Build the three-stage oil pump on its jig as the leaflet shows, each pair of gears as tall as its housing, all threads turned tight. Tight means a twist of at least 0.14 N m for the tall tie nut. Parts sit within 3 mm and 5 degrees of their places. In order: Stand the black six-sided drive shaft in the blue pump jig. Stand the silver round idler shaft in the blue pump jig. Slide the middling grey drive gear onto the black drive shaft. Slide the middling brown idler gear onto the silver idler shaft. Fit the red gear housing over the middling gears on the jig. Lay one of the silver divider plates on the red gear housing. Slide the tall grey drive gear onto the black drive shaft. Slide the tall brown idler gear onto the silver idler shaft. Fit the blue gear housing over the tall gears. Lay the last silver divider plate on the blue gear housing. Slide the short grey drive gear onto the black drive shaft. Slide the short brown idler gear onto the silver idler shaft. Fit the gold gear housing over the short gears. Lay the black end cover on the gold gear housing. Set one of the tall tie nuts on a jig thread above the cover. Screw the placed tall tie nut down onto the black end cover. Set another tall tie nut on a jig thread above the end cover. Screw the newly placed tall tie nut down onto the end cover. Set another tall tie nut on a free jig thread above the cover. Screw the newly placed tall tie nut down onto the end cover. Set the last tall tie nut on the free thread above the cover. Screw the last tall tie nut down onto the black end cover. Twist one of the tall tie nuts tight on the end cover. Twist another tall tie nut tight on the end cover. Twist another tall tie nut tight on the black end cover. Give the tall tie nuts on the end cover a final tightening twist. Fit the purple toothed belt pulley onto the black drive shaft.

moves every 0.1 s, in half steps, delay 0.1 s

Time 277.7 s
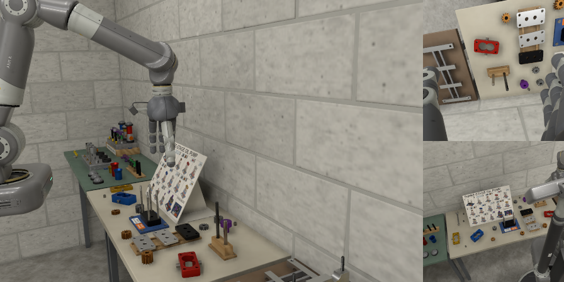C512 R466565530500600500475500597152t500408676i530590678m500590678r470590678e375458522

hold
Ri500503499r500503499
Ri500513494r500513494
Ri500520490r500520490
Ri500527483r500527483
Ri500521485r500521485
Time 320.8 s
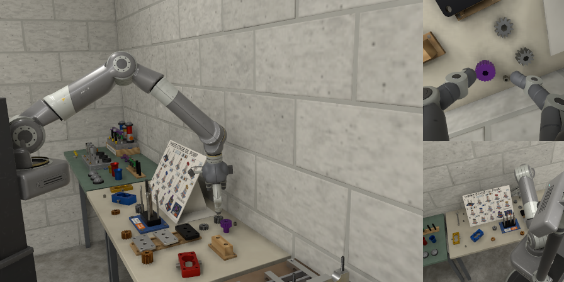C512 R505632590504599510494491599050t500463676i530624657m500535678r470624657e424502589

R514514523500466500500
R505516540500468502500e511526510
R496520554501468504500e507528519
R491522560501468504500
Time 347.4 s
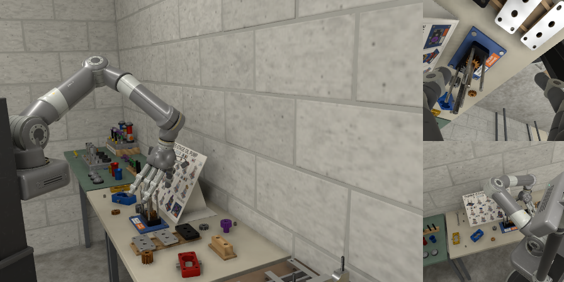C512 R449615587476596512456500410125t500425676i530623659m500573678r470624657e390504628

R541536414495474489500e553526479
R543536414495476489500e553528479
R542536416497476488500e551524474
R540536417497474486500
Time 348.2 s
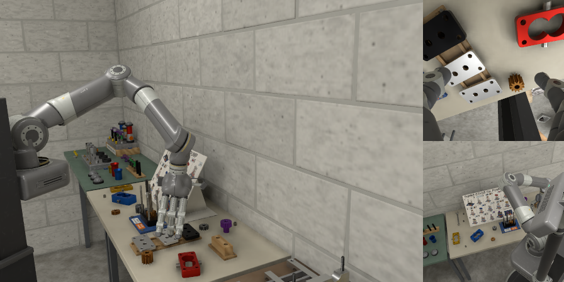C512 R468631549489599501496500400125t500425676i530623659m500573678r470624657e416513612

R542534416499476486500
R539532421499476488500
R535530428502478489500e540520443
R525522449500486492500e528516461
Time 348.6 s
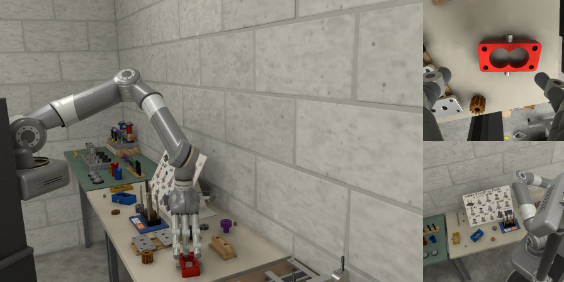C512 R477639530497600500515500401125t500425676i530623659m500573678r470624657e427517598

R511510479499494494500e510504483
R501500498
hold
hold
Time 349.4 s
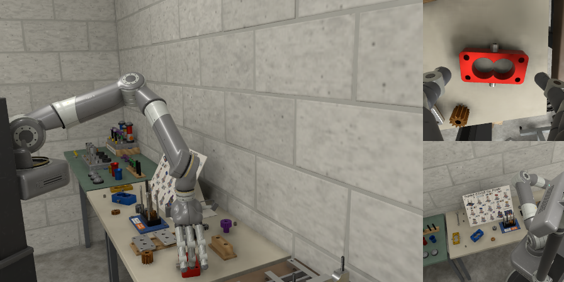C512 R479645526500600500520500402125t500425676i530623659m500573678r470624657e432520593

R500532500
R498526500
R500514500
hold
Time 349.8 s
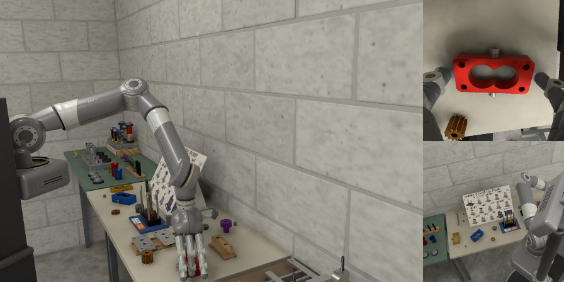C512 R479652526500600500519500402125t500425676i530623659m500573678r470624657e433525592

hold
Rt500504500i500502498m500495500
Rt500512500m500487500
hold
Rt500509500m500494500
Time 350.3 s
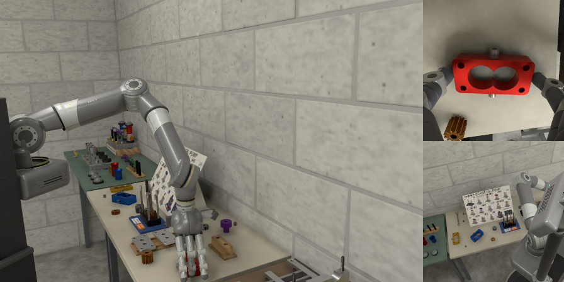C512 R479652525500600500519500402111t500431676i530622659m500565678r470624657e434525592

Rt500499501i500502498m500492501
Rt500508502i500499501m500476501r500494505
Rt500519501i500496504m500462497r500493506
Rt500524500i500493506m500462496r500492506
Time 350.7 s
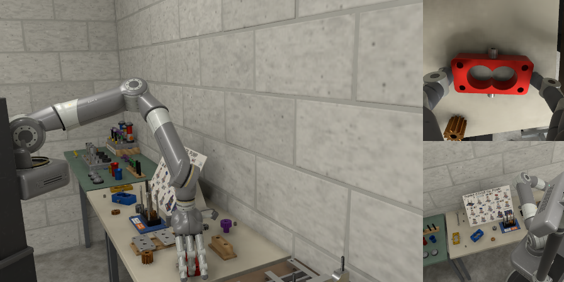C512 R479652525500600500519500402109t500430676i530621661m500562678r470621659e434525592

Rt500529500i500491506m500461495r500492506
Ri500492506r500492506
Rt500526500i500492505m500462495r500492505
Rt500525500i500492505m500463496r500492505
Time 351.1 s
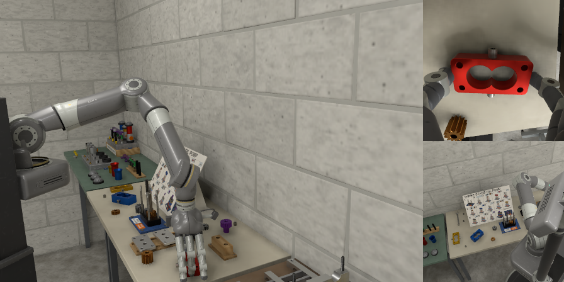C512 R479652525500600500519500402107t500431676i530611668m500561678r470612667e434525592

Rt500524500m500465496r500492505
R499496502t500522500i500494503m500467497r500492505
R496476507i500495503r500492504
R493450514500498500500i500495503m500468497r500493504e480468519
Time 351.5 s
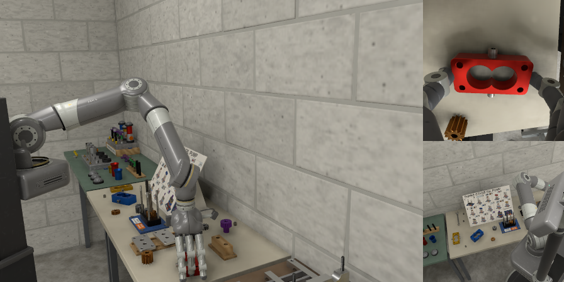C512 R479651526500600500519500402107t500431676i530602673m500561678r470602673e433525592

R485436530500496500500t500521500i500496502r500494503
R476432547500496500500i500498501
R470434563500496500500i500499500m500467497
R464440574500494502500t500526500i500499500m500461495
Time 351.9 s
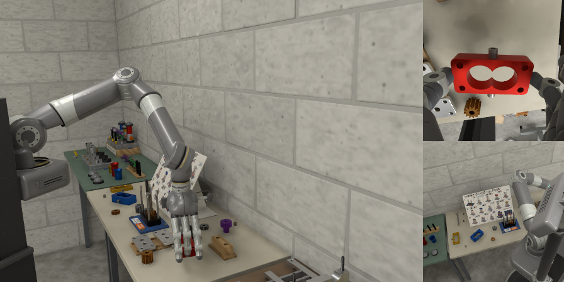C512 R475637534501600500522500402107t500431676i530598675m500562678r470595676e426515598

R461444579500492502500t500527500i500498500m500460495
R461444579500492502500i500497501
R461442579500494502500e425456548
R461442579500494502500
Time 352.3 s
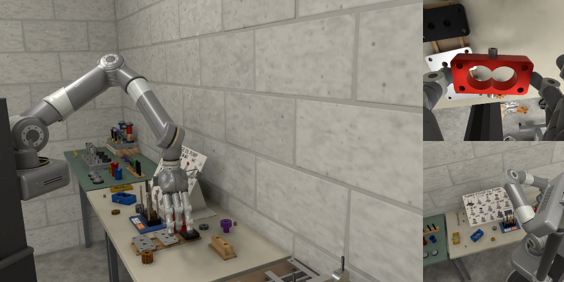C512 R466625551500600500527500404107t500431676i530596676m500562678r470595676e411502610

R461444579500494502500
R461444579500492502500
R461444579500492502500
R461446581502494501500
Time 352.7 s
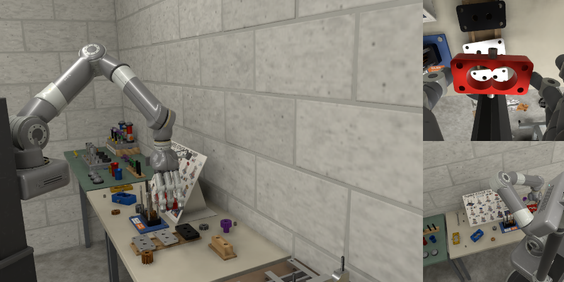C512 R459614567500600499531499405107t500431676i530595676m500562678r470595676e392493618

R461454581502494501500e414476520
R460464583500492502500
R457478588500492502500
R457488590500492502500
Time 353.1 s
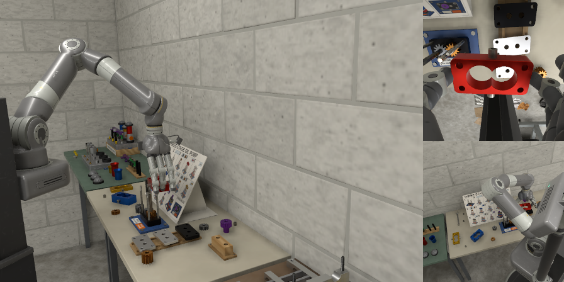C512 R449603587500600500537500407107t500431676i530595676m500562678r470595676e372487623

R457496590500492502500
R457500588500492500500
R460502581500492500500
R465502570502494501500
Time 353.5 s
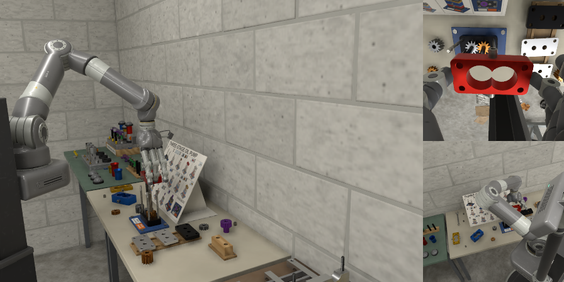C512 R439603607500600499543499410107t500431676i530595676m500562678r470595676e355487627

R481500541
hold
R500498498500500500500
hold
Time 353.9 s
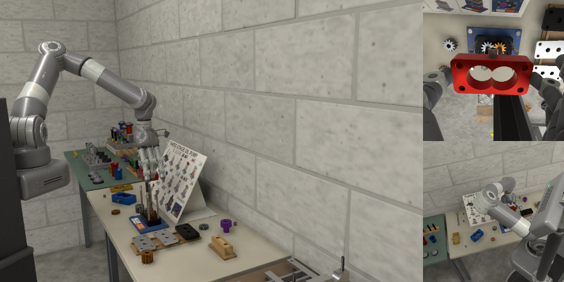C512 R435603615500600500544500410107t500431676i530595676m500562678r470595676e349488628

hold
R501516498
R503532495
R501538496e516522517
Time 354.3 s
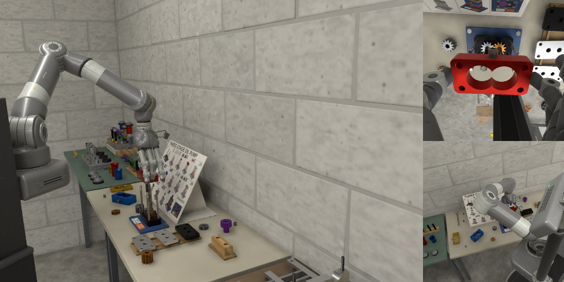C512 R435606614500600500544500410107t500431676i530595676m500562678r470595676e349489629

R500536498502500500500
R498530500
R500522498
R500516500
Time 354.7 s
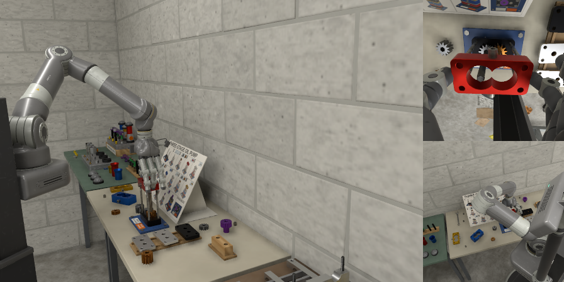C512 R435613614500600501544501410107t500431676i530595676m500562678r470595676e353493632

R500510500
R500504500
hold
hold
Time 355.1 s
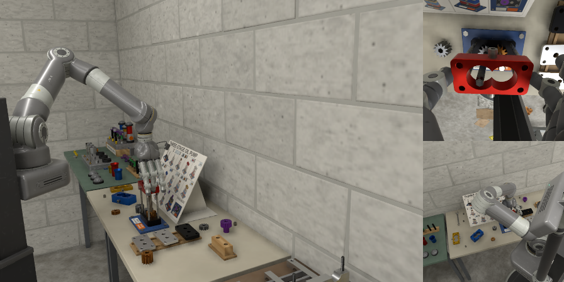C512 R435616614500600501544501410107t500431676i530595676m500562678r470595676e354494633

R500520500
R500544500
R500556500
R500558500
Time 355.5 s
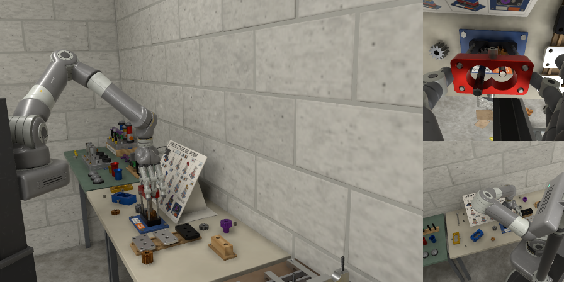C512 R435622614500600500544501410107t500431676i530595676m500562678r470595676e356497635

R500558500
R500552500e517540521
R500540500e510534516
R498528500e508520508
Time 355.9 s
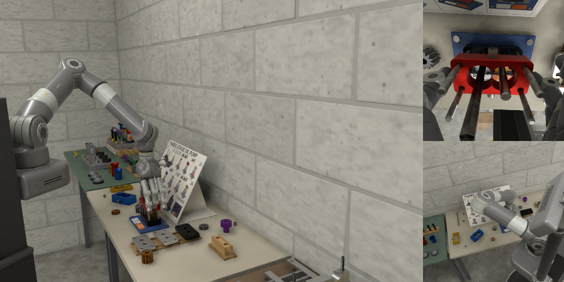C512 R435635614499600500544501410107t500431676i530595676m500562678r470595676e361505639

R500512500e505508503
R500500500
hold
hold
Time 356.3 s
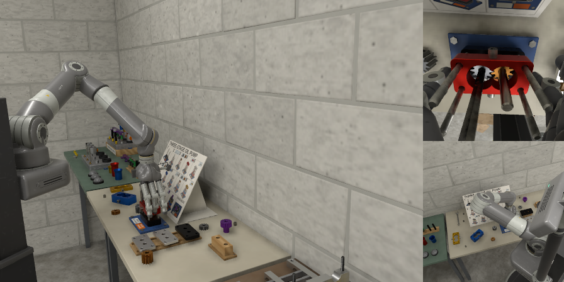C512 R435638614500600500544501410107t500431676i530595676m500562678r470595676e362508640

hold
Rt500514501m500479499
Rt500501500m500500501
Rt500498500m500501500
R500500500t500497500m500502500
Rt500496501m500502500
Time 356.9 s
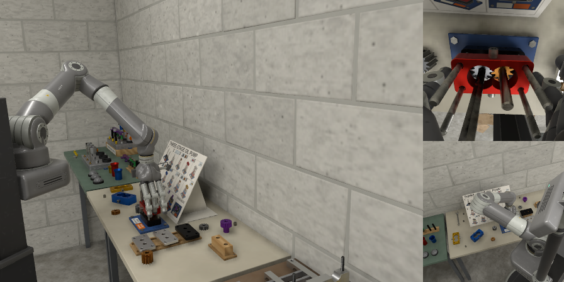C512 R435638614500600501544501410111t500430676i530595676m500564679r470595676e362508640

Rt500495501i500511494m500509500r500511494
Rt500497500i500519489m500509500r500517491
Ri500520488r500520488
Ri500518488r500516489
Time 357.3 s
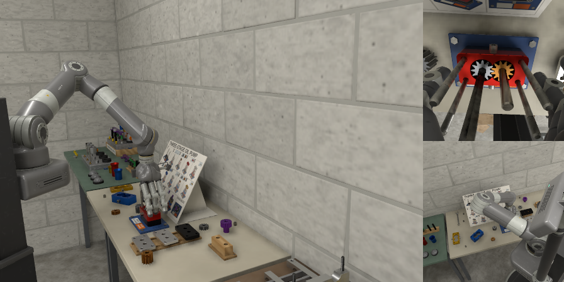C512 R435638614500600501544501410123t500425676i530604671m500571679r470604672e362508640

Rr500512491
Rt500499500i500507494r500509493
hold
Ri500503498r500502498
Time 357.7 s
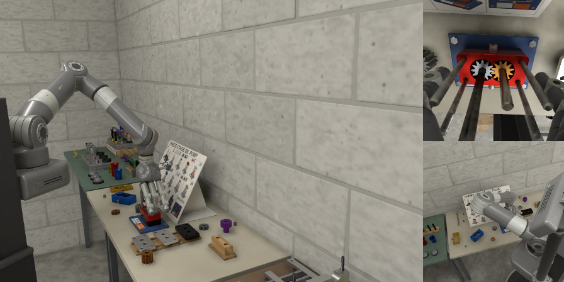C512 R435638614500600501544501410125t500424676i530622659m500573679r470622659e362508640

R500484500
R500458500r500502498
R500432498r500503497
R500412500
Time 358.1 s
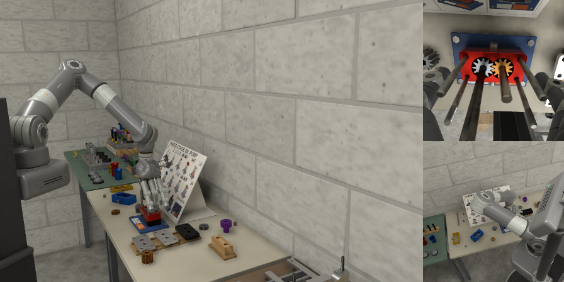C512 R435633614500600501544501410125t500425676i530624658m500573679r470622659e360505639

R499410496
R499420486r500504496
R499444471
R497478453498498500500
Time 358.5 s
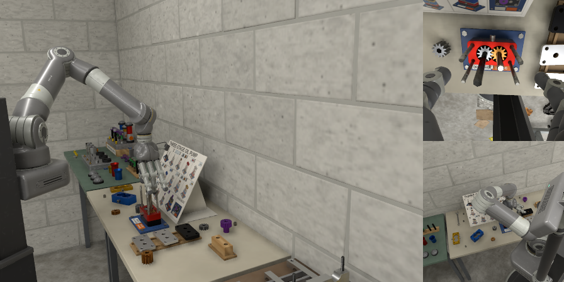C512 R435614613500600501544501410125t500425676i530623658m500573679r470622659e354492632

R495512433498496500500e526492490
R495540417e550502494
R495554411500496500500e568508494
R497558410500496500500
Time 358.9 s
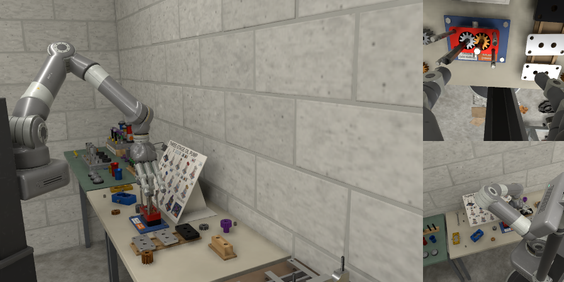C512 R434615599500600500546500411125t500425676i530623658m500573679r470622659e359489629

R507556418498496500500
R526554428
R548552443500498500500
R568550457500496498500
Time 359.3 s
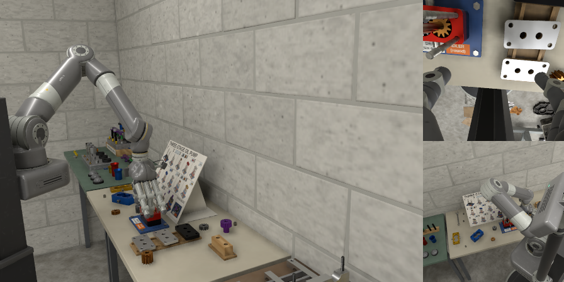C512 R437628581499600500549500413125t500425676i530623658m500573679r470622659e379494627

R576546466
R574540474500498498500e570554490
R554528483
R525512492
